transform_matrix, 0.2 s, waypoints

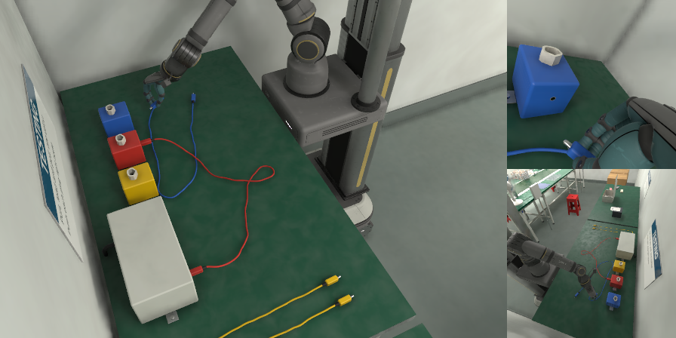R 534 -75 53, 20 14 -97, 58 -82 0, 8, tips 12 28 104, 17 49 105, 3 49 105. Base. Camera 653 960 940, -25 -59 -77, -92 40 -1
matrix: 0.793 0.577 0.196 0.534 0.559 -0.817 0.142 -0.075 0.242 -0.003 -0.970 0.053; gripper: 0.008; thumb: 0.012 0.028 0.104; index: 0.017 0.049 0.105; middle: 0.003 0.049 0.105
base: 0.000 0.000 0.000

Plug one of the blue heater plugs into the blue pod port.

matrix: 0.927 0.288 0.240 0.542 0.279 -0.958 0.070 -0.072 0.250 0.002 -0.968 0.052; gripper: 0.000; thumb: 0.014 0.042 0.099; index: 0.017 0.039 0.101; middle: 0.004 0.044 0.102
